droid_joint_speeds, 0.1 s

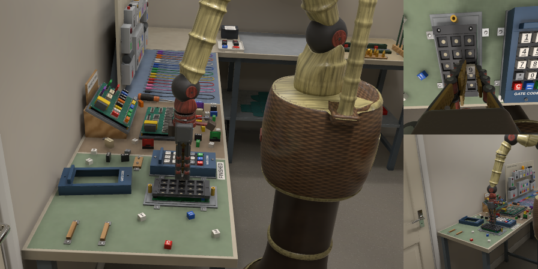R joints -33 26 38 97 0 18 26, 444 268 75, 0 0 -100, 10 -99 0, 17. Torso joints 383. Base. Camera 284 1449 797, 8 -89 -44, -99 -11 5

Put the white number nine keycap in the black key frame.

[-0.01, 0.09, 0.01, -0.07, -0.01, -0.03, 0.01, 0.79, 0.000, 0.000, 0.000, 0.00]
